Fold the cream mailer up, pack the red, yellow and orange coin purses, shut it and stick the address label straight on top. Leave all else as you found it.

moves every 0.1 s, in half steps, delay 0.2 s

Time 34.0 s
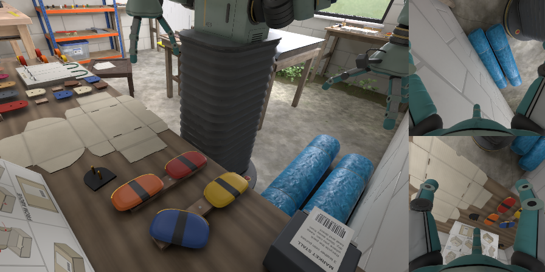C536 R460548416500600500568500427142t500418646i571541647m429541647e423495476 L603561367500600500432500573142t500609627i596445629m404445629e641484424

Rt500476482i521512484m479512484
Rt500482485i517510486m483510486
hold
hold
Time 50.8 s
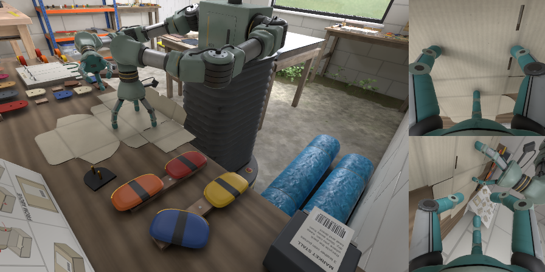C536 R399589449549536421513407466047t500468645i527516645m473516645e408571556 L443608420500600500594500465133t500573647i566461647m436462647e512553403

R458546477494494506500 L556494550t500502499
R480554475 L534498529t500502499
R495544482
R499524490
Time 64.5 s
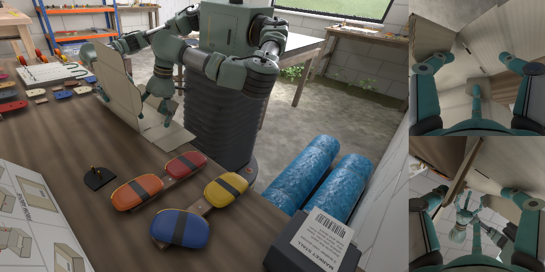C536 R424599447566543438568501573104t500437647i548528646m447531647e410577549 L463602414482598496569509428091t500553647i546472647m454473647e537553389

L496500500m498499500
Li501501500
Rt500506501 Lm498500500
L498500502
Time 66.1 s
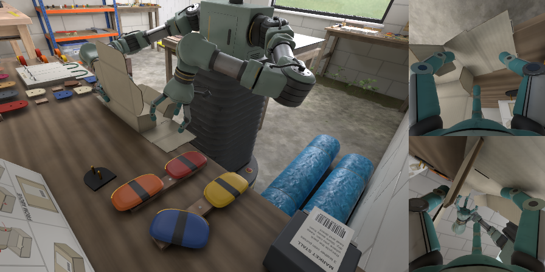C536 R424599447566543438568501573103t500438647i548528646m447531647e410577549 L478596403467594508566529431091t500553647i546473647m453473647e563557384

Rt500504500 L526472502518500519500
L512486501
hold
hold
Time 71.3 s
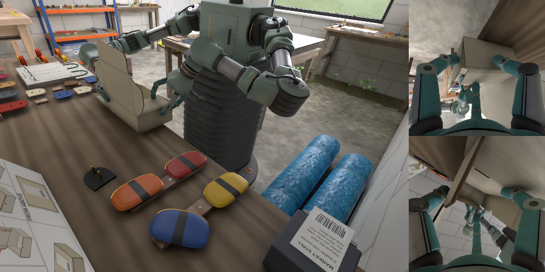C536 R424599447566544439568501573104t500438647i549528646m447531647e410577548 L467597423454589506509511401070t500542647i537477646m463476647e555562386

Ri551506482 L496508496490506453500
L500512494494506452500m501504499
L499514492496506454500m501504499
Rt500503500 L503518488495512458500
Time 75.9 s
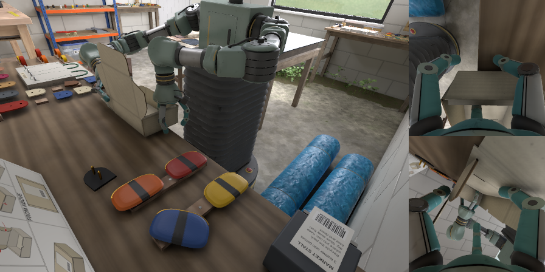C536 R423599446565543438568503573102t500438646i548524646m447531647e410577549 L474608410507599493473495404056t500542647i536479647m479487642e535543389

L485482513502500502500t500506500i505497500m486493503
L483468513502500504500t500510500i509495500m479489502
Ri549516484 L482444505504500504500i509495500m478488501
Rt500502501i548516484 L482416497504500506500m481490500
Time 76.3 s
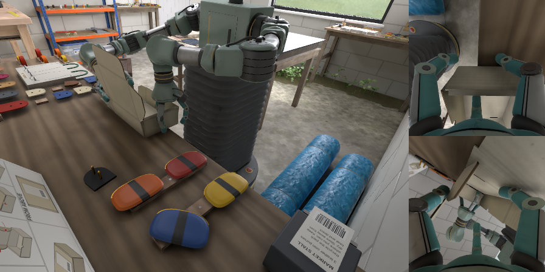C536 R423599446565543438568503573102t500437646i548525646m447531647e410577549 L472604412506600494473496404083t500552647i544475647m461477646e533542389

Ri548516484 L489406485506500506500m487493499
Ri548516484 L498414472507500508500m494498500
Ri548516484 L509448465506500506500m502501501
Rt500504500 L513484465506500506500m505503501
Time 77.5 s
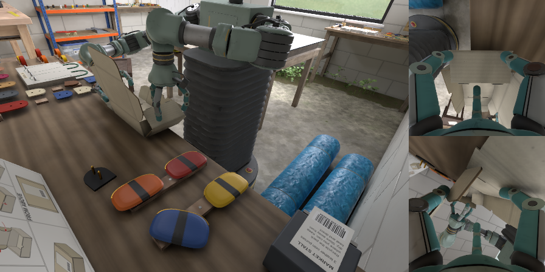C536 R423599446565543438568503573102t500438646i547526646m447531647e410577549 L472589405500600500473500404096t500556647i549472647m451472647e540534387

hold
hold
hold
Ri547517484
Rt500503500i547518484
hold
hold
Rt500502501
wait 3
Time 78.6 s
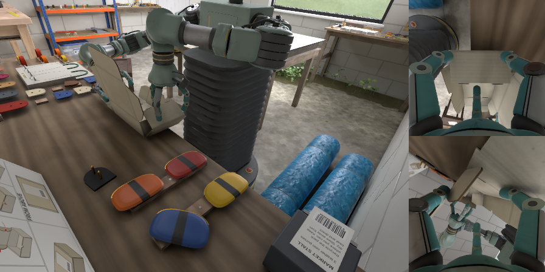C536 R423599446565543438568503573102t500438647i547527646m447531647e410577549 L472589405500600500473500404096t500556647i549472647m451472647e540534387

Rt500502500
hold
hold
hold
hold
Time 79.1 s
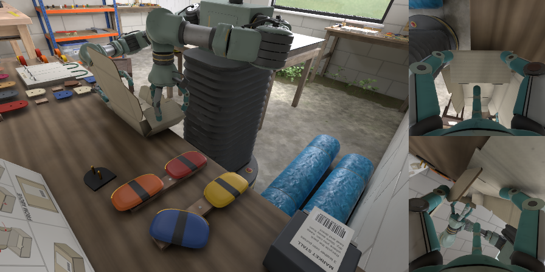C536 R423599446565543437568503573103t500437647i547527646m447531647e410577549 L472589405500600500473500404096t500556647i549472647m451472647e540534387

hold
hold
Ri547518484
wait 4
R504532506504496504500 L506478506500498502500
R506532506506494506500 L513460507502496506500t500498500i496502500m503502500
R508532503509492509500 L519460509509492513500t500490500i489506500m510506500
R510532505509490509500 L521478506514488523500t500490500m510506500
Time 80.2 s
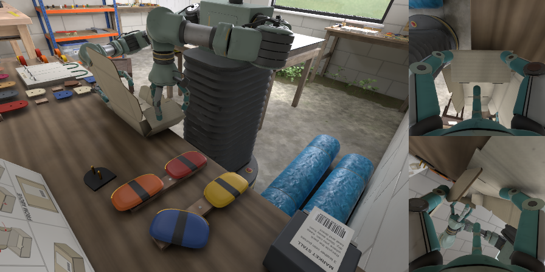C536 R423599446565546440567503575103t500437647i546527646m447531647e410576548 L474585406498600501475500403093t500555647i547473647m452472647e541532387

R510532503509488511500 L523496506518484529500t500492500i495502500m509505500
R510532503509488511500 L523504506521482532500t500496500i496502500m504502500
R510532503511488511500 L523508506523482534500t500500499i499501500m501500500
R508532505511488509500 L521510506523482536500t500496499i493504499m505503499
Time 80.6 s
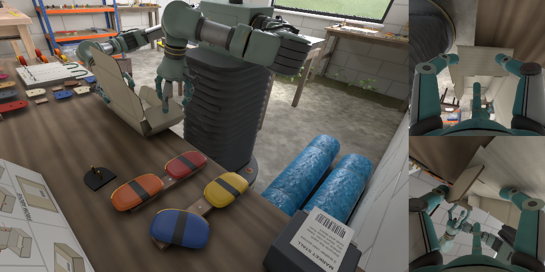C536 R424600445566552445562503578103t500436647i546527646m447531647e409573544 L477584407483598509482506402074t500545647i539477647m461478647e553538384

R508532503509488509500 L521510506521482536500t500497500i498501500m502501500
R508532503507490509500 L521510506521480536500t500496500i496503499m505503499
R506532506505492508500 L521510506521480534500t500499500i501499500m499500500
Rt500504501i548514485 L521510506523480534500
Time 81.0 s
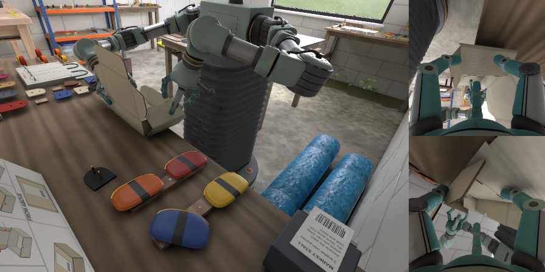C536 R425600445566558453557502582104t500436647i547530645m447531647e408569540 L480586408459589519491516402066t500542646i535480646m464479646e570550383

Rt500505501 L521510508523482534500
L521510508523482536500
Rt500506500i548513484 L521512508521482536500
L519512509521482534500
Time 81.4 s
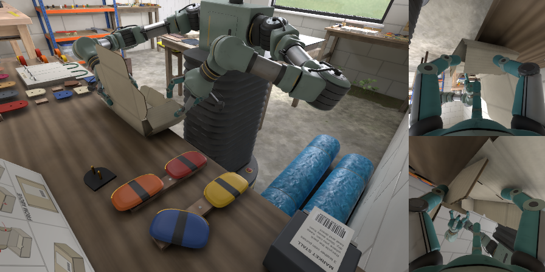C536 R426600445566560454556502583105t500436647i547530646m447531647e408568539 L483588409439575524498529404067t500542646i536479646m464479646e587559386

Rt500506500 L517518511521482532500
Ri548512484 L515526513520484530500
L511542517518490525500
Rt500506501 L504550522513494517500
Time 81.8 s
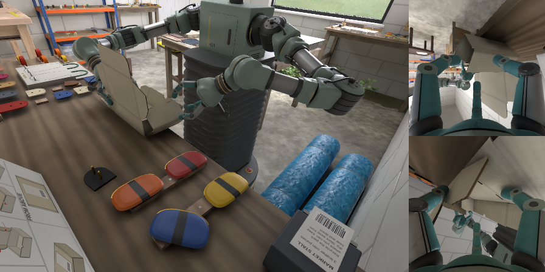C536 R426600445566560455556501583104t500437646i548529646m447531647e408568539 L486591411422557525501541409068t500542646i536479646m463479646e602565392

L490540529507498509500
Ri548512484 L477522534500500502500
L466500533489502491500
Ri549511484 L462490525478500480500
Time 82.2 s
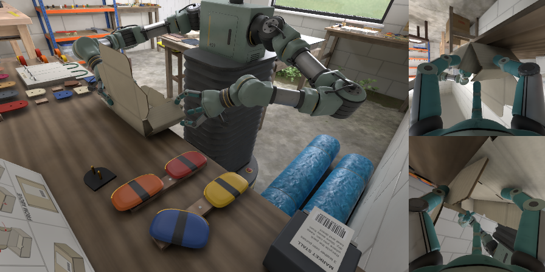C536 R426600445566560455556501583104t500438647i548529646m447531647e408568539 L485598416417550526500546411068t500542646i536479646m463479646e604570395

L459484513474500474500
L458486507474500474500
L460488503474500476500t500500501
L462490501476500476500
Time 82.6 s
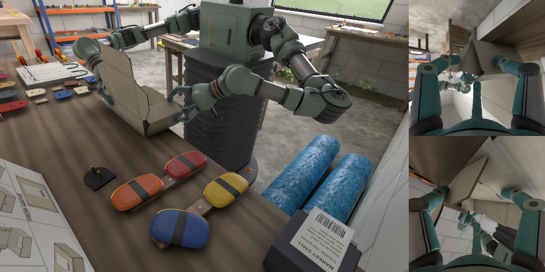C536 R426600445566560455556501583104t500438647i548529646m447531647e408568539 L479597418425563519505534406068t500542646i537479646m463479646e590571390

Ri549511484 L468492501478502474500t500500501
L474496500481502467500
L482500499485504461500i498501501e408448483
Ri549510483 L488500501485504457500e411440485
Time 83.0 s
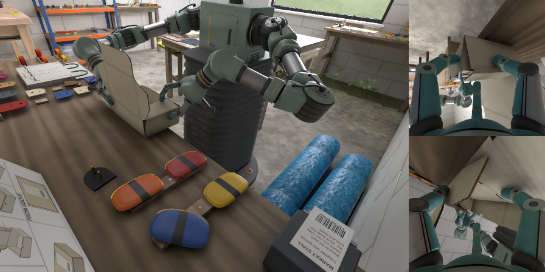C536 R426600445566560455556501583104t500438647i548529646m447531647e408568539 L474596418439579509509518402070t500543647i538478646m463479646e574567386

L490502501487506457500
L492504501486506455500i497502500
Rt500504500 L494508498490506455500t500499499i497503499
L496508496492506454500i497504499
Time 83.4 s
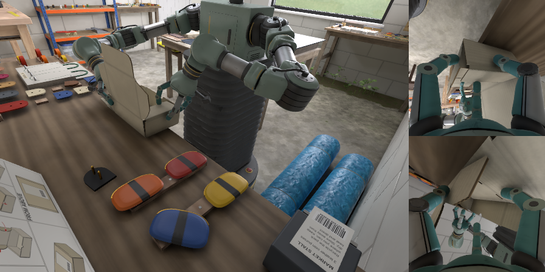C536 R426600445566560455556501583103t500438647i548528645m447531647e408568539 L473597417459591504509509401070t500543647i538477647m463479646e558557384

L498510496494506454500i497504499
L500512494497508456500
L503518490495512460500t500501500
L505522488491520467500i498503500
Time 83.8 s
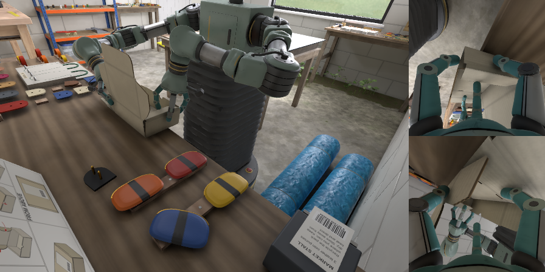C536 R426600445566560455556501583103t500438647i548528645m447531647e408568539 L473599416486599502507503400069t500542646i536478647m462479646e545548386

L505528484488530475500m503501500
L505528482488536481500i501500500
L501526482491542487500i502499500m505501500
Ri550510484 L499522484493540489500i502498500
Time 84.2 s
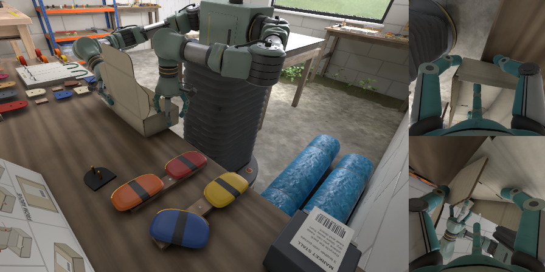C536 R426600445566560455556501583103t500438647i548528645m447531647e408568539 L475604413504600496488497401068t500542646i535481646m462479646e537544388

L497514490495530492500m504500500
Rt500504501i550510483
hold
Ri550509483
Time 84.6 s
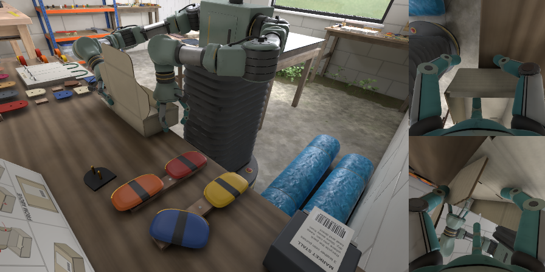C536 R426600445566560455556501583104t500438647i548528646m447531647e408568539 L475606411507599493472495404068t500542646i536479646m464479646e535542389

hold
L500500500
Rt500504500 L509496491
L519492482m501501500
L526488476
L528488476m502502500
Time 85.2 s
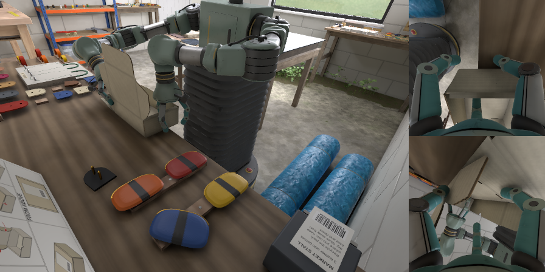C536 R426600445566560455556501583104t500438647i548528646m447531647e408568539 L476606409507599493472495404069t500542646i536479646m463478647e537542388

L530488476
L528488476
L521490480500498500500m511505499
Lm518509498
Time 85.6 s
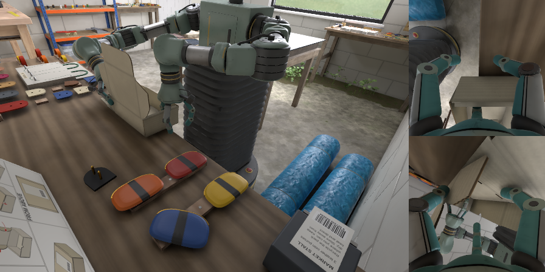C536 R426600445566560455556501583104t500438647i548528646m447531647e408568539 L480604406507599493471495404076t500542646i536479646m453474648e542540386

Lm524512498
L506498496m527514497
Lm530516496
Rt500503501 Lm533517495
Lm535518494
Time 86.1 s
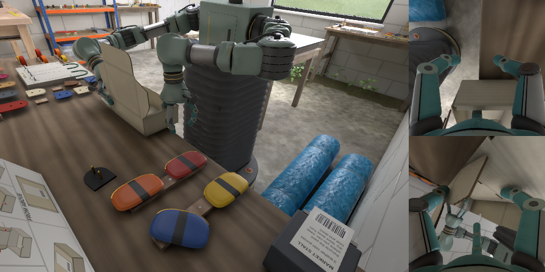C536 R426600445566559454556501583103t500438647i548528646m447531647e408568539 L481604405507600493472495404080t500543646i536479646m448471647e544540386

Lm538519492
Lm540520491
Lm542521490
Lm543522488
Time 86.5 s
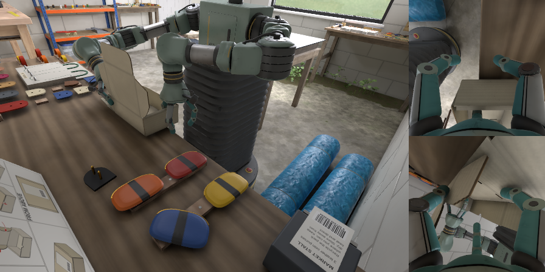C536 R426600445566559454556501583104t500437647i548528646m447531647e408569539 L481604405507600493472495404079t500543646i536479646m450472647e543540386

Lm545523487
Rt500504500 Lm546524486
Lm544522485
hold
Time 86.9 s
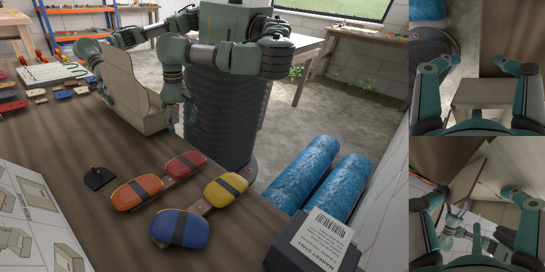C536 R427600445567559455556501583103t500438647i548528646m447531647e408569539 L481604405507600493472495404071t500543646i536479646m460477647e543540386

Rt500501500 Lm532516486
Rt500499500 Lm528514488
Rt500498500 Lm524512489
Lm522510491
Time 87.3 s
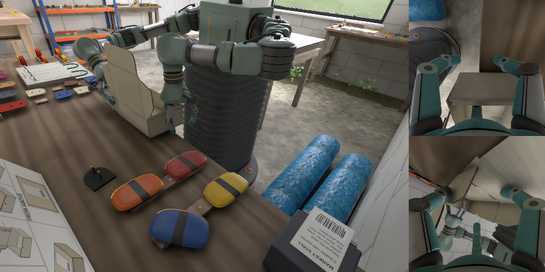C536 R426600445566560455555501583101t500440647i548527645m447531647e408568539 L481604405507600493472495404061t500543646i536479646m473484644e544540386

Lm520509492
Lm519509493
L506502494m517508494
L504510496m516507494
L502518498m515506495
Ri549511484 L502522500m513506496
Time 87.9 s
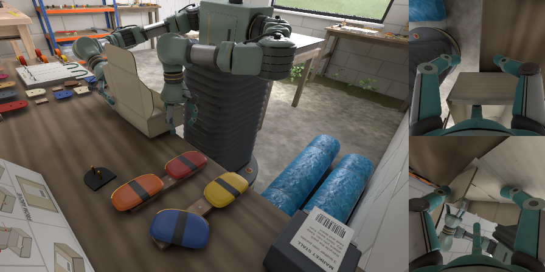C536 R426600445566560455555501583102t500439647i548527645m447531647e408568539 L482604405507600493472495404062t500543646i536479646m472483645e544540386

L498518502m511505496
L494512506m509504497
Ri549511484 L485506517m506502498
L470500532m503500500
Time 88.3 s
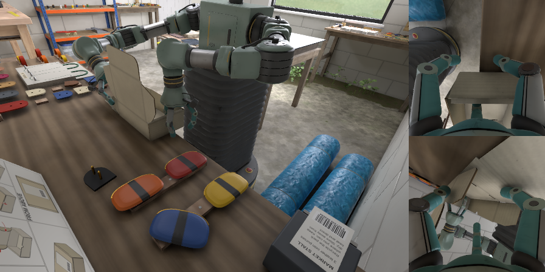C536 R426600445566560456555501583103t500439647i549527645m447531647e408568539 L481607405507600493472495404060t500543646i536479646m475485644e543542386

Ri548512484 L467498537m498498501
L474496526m495497502
Lm492496502
Lm491496502
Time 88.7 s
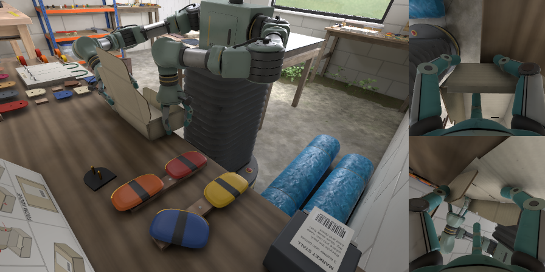C536 R426600445566561456555501583104t500438647i549527645m447531647e408568538 L476607410507599493472495404061t500543646i537479646m474484644e537543388

Rt500501499 Lm491496502
Lm493497501
Lt500499500m495498501
Rt500503500i548512484 Li499499500m498499500
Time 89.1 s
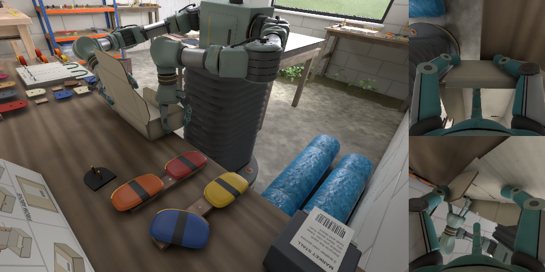C536 R426600445566561456556501583105t500436646i549528645m447531647e408568538 L476607410507599493472495404068t500543646i537479646m465479646e536543388

hold
Rt500504501 Lt500499501i498499500
R500528504
R504520502t500505501
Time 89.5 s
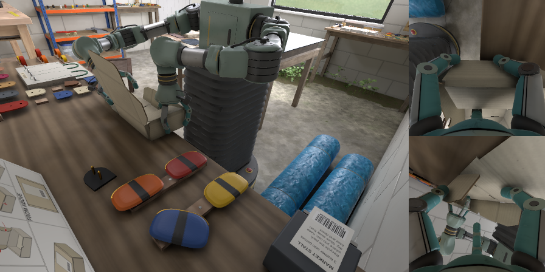C536 R426600445566561456555500583105t500437646i549528645m447531647e408568538 L476607410507599493472495404069t500543647i538479647m463479647e536543388

R508514497494504498500 Lt500499500
R515512493490508495500
R521514490487510491500i544511485 Li497499500
R529518488485512489500i539510487
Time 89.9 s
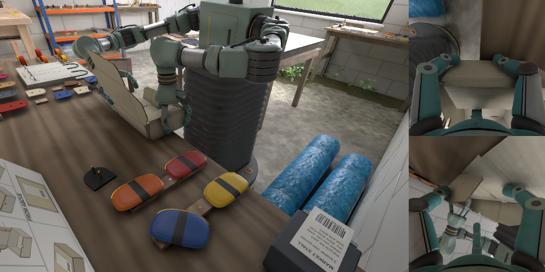C536 R427599444565560453558501582108t500438647i556529644m447531647e408568539 L476607410507599493473495404069t500542647i538479647m463479647e537543388

R535522483485512487500t500503500i535509489 Lt500499499
R540526479483514485500i532508491
R540528477483512483500i528509493 Li496499500
R540532477483512485500i525508494
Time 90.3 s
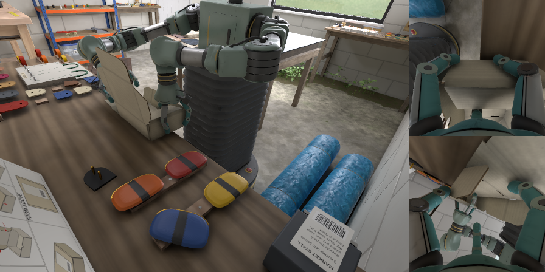C536 R429597442564554445564502577112t500439647i564529642m447531647e409572542 L476607411507599493473495404070t500543647i538479647m463478647e536543388

R537540481483508487500i523508495 L502498498t500507500i502495500m493497500
R531550486487506489500i522508495 L509496489504502506500t500510500i505493500m490495500
R525554490i523507495 L517492483507502508500i504494500m493496500
R521550492i525508495 L522492476511502509500t500513499i512491499m491495500
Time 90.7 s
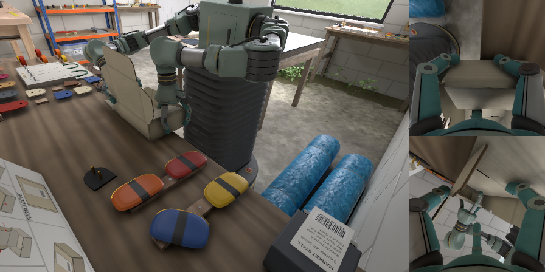C536 R433598439563547438569503572107t500438646i554529646m447531647e410577544 L477607410506600494472496404082t500550647i541475647m457475647e537543388

L522484476511502509500t500506500i507498500m496498500
L518462478513500511500t500511500i512496500m491494500
Ri537507493 L515434485515496513500i508497500m492495500
Ri539508492 L513404489517492517500
